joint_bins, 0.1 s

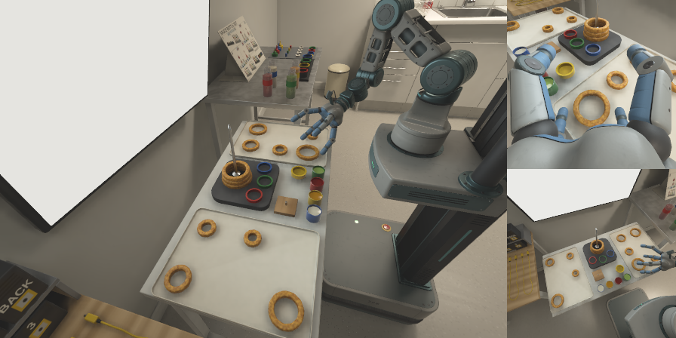R joints 111 -75 51 134 -63 -8 44, 390 -72 101, 60 65 -47, 30 -72 -63, 154, tips 0 -87 157, 87 0 158, 0 86 158, -87 0 158. Torso joints 580. Base. Camera 351 716 632, 25 -69 -67, -96 -29 -6

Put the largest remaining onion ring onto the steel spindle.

125 127 135 125 127 124 126 246 128 128 128 128 128 128 128 128 128 128 128 128 128 128 128 128
